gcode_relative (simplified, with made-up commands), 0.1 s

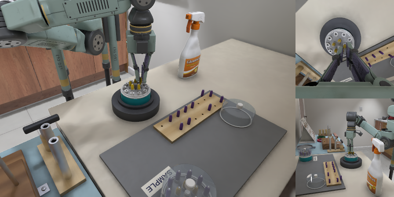R 538 119 130, 0 0 -100, 27 96 0, 8. Base. Camera 1065 -94 456, -73 34 -60, 40 92 2

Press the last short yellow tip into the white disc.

G91 G1 X0.0 Y0.5 Z-3.0 A0.0 B0.0 C0.0 S0.1
